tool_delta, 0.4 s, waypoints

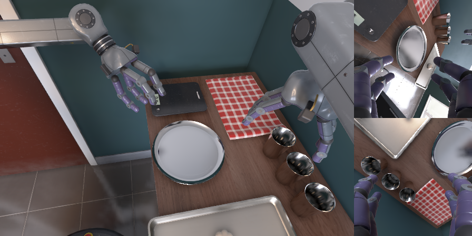R 286 405 293, 0 100 0, -83 0 56, 151, tips 22 -87 176, 22 87 176, -22 87 176, -22 -87 176. L -64 469 442, 62 66 -42, 54 -75 -37, 88, tips 22 54 176, 22 -54 176, -22 -53 176, -22 54 176. Camera 1478, 5 78 62, 100 -6 0

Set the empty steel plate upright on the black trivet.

R500500500 L500503497500500500501t500500500i500499500m500499500r500501500
